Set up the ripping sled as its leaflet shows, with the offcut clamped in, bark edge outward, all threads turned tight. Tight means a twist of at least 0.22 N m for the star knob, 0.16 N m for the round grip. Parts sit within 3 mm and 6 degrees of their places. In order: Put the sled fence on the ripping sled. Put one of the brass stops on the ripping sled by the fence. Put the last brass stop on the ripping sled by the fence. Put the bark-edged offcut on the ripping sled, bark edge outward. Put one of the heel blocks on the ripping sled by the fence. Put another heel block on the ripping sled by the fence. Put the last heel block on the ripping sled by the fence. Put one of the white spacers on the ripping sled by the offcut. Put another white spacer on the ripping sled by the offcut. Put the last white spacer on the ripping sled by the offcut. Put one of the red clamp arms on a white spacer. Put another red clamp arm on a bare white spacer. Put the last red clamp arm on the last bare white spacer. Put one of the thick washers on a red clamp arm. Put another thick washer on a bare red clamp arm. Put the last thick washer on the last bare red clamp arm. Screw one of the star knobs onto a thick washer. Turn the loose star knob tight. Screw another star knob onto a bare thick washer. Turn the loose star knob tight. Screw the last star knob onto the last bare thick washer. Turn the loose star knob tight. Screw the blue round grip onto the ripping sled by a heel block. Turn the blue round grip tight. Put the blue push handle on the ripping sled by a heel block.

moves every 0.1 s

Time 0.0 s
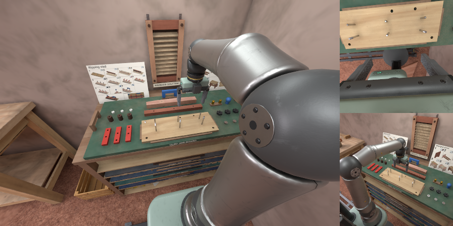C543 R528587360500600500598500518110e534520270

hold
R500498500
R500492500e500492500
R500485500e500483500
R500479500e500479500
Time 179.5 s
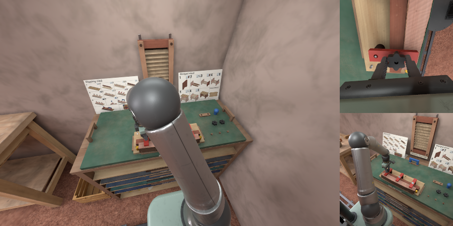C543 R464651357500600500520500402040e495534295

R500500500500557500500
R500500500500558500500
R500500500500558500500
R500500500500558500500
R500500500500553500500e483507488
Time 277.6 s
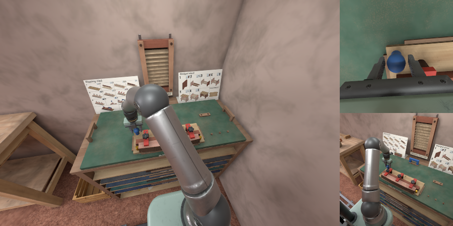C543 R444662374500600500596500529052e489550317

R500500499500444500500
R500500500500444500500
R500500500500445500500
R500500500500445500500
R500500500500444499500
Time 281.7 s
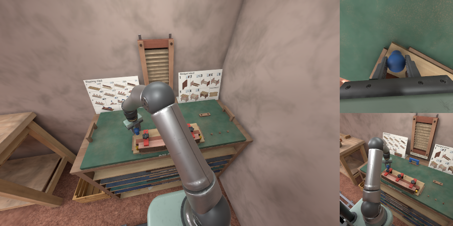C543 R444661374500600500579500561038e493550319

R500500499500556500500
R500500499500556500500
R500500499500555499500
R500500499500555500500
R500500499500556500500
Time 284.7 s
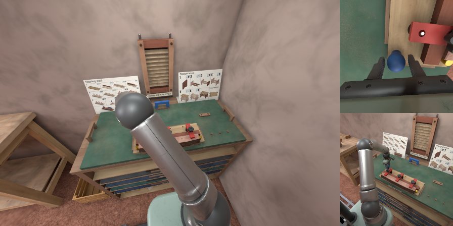C543 R444661374500600501546501411052e480551309

R500500500499444500500
R500500500500444500500
R500500500500444500500
R500500500500444500500
R500500501500445500500
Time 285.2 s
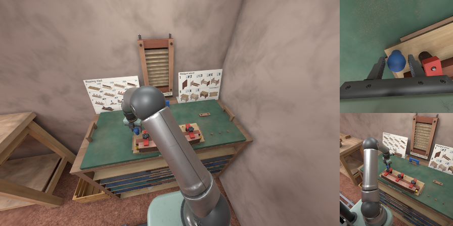C543 R444661374500600500600500498052e488550315

R501500500500445500500
R500500500500444500500
R500500500500444500500
R500500500500445500500
R500500499500445500500
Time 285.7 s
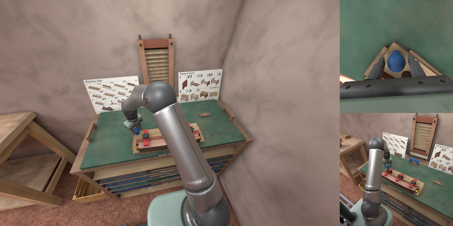C543 R444661374500600500551500586052e495550322

R500500500500444499500
R500500500500444499500
R500500500500444500500
R501500500500445500500
R500500500500445500500
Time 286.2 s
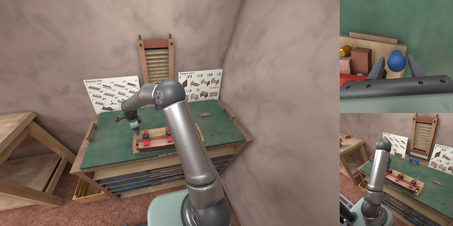C543 R444661374500600500449500586052e503552328

R500500500499444500500
R500500500499444500500
R500501500500445500500
R500500500500445501500
R500500500500444500500
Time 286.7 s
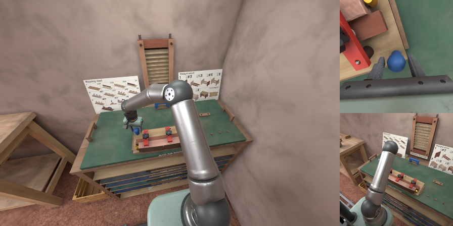C543 R444661374500600500400500497052e511556335

R500500501500444500500
R499500500500448500500
R501500500500468500500
hold
hold
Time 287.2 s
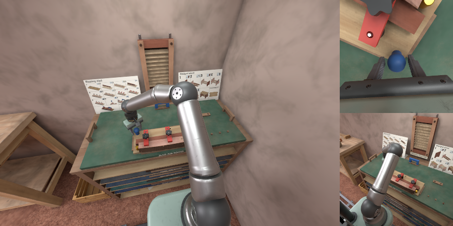C543 R444661374500600500426500432052e515560339

hold
R500500500500500500460
R499500500500500500460
R500500500500500500460
R500500500500500500490
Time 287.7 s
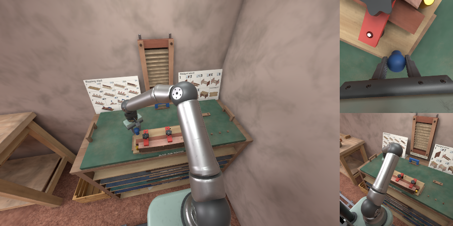C543 R444661374500600500426500432038e515559339

R500500500500513500490
R500501500500536500490
R500501500500551500500
R500501500500555500500
R500501500500555500500
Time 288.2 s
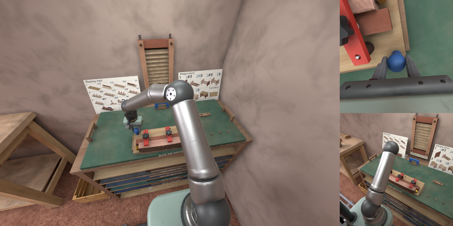C543 R444661374500600500400500504038e510556335

R500501500500556500500
R500501500500556500500
R500501500500556500500
R500501500500556500500
R501501500501556500500
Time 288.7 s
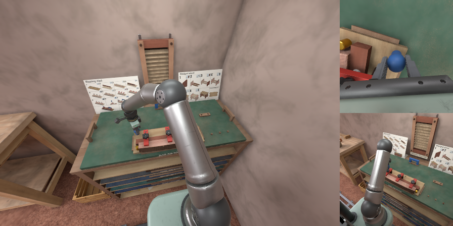C543 R444661374500600500455500589038e503552329

R501501500501555500500
R501501500500555500500
R501501500500556500500
R501501500500556499500
R501501499500556499500
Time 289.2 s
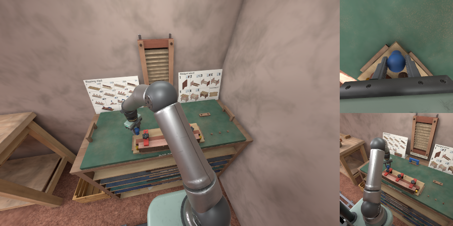C543 R444661374500600500556500583038e496550322

R501501499500556499500
R501501499500556499500
R501501499500555499500
R501501499500555500500
R500501499500556500500
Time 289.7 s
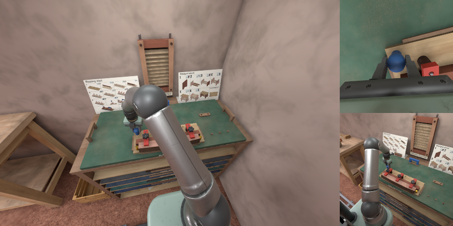C543 R444661374499600500600501491038e488549316

R500501499500556499500
R500501499499556500500
R500501499499555500500
R500501499500555499500
R500501499500556499500
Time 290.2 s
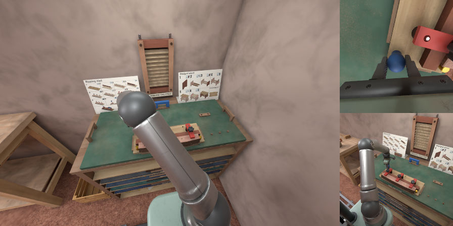C543 R444661374500600500540500408038e480551309

R500501499500556500500
R500501499500555500500
R500501500499556500500
R500501500499556500500
R500501500500555500500
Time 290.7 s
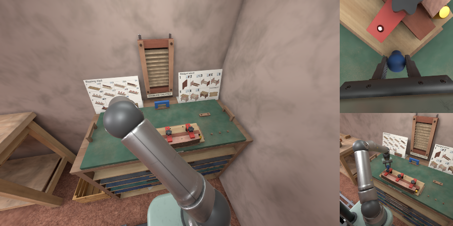C543 R444662374500600500439500421038e472554303

R499501500500543500500
R500501500499521500500
hold
hold
R500501500500499500514
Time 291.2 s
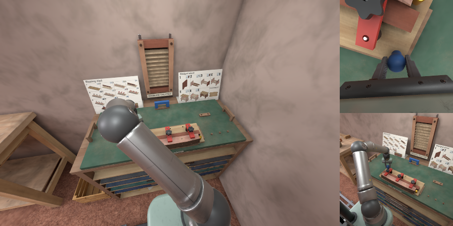C543 R444662374500600500419500441039e469556301

hold
R500500500
hold
R500500500500496500500
R500500500500476500500
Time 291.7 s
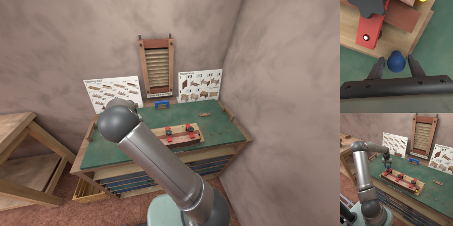C543 R444662374500600500424501435052e469556301

R500500500500455500500e509495508
R500500501500446500500
R499500500500445500500
R500499500499445500500
R501500500500444500500
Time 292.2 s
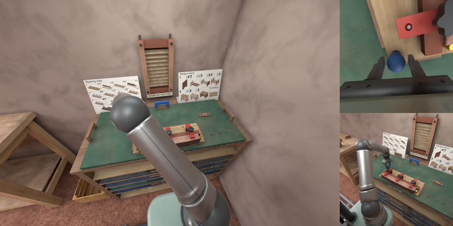C543 R444662374500600500516500401052e476553306

R500500500500444500500
R500500500500445500500
R500500500500445500500
R500500500499444500500
R500500500499444500500
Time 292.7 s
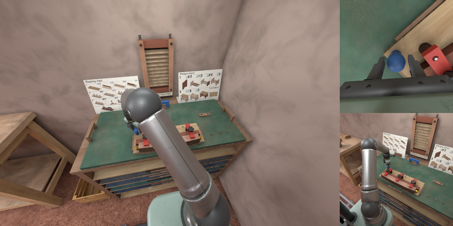C543 R444662374500600500594500466052e484550313

R500500500500444500500
R500500500500444500500
R500500500500445500500
R500500500500445500500
R500500500500444500500
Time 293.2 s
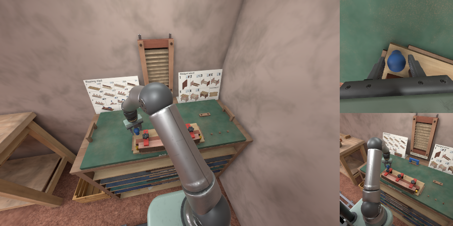C543 R444662374500600500575500566052e492550319

R500500500500444500500
R500501500499445500500
R500500500500445500500
R500500500500444500500
R500500500500444500500
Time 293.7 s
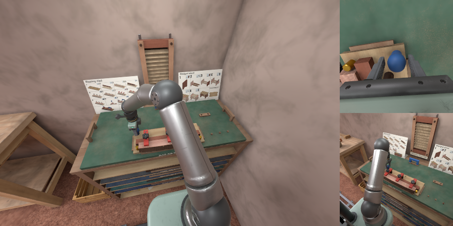C543 R444662374500600500478500598052e500551326

R500500500500445500500
R500500500500445500500
R500500500500444500500
R500500500500444500500
R500501500500445500500
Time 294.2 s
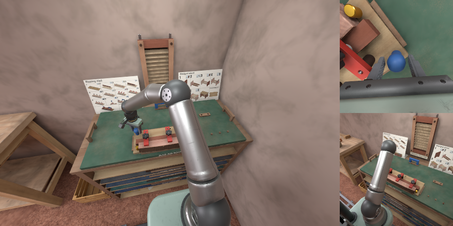C543 R444662374500600500404500529052e507554332

R500500500500445500500
R500500500500444500500
R501500500500444500500
R500501500500448500500
R500500500500468500500
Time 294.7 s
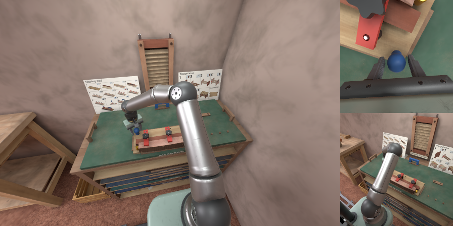C543 R444662374500600500424500435052e514559339

hold
hold
R500500500500500500500
hold
R500500500500500500460
R500500500500500500460
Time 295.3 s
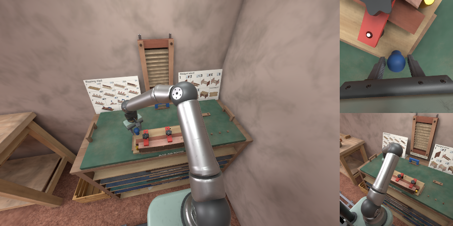C543 R444662374500600500427500432039e515560339

R500500500500500500460
R500500500500500500490
R500500500500504500490
R500501500500524500490
R500501500500545500500
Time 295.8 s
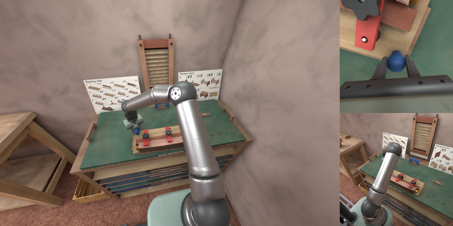C543 R444662374500600500412500453038e514559338

R500501500500554500500
R500501500500556500500
R500501500500556500500
R500501500500555500500
R500501500500556500500
